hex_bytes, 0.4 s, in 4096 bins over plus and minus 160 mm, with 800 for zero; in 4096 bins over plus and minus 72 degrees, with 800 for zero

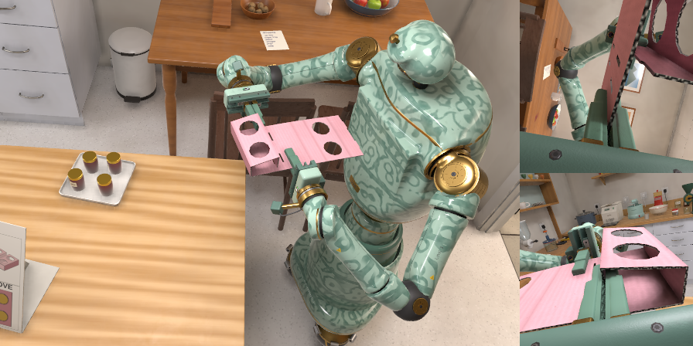R 89 815 844, 34 0 -94, -94 0 -34, 2. L 168 847 778, -34 0 94, 0 -100 0, 2. Base. Camera 1225, 9 76 64, 99 -11 0

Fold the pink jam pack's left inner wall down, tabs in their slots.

7A57EA80A800800800FFF800800800800800800FFF800800800
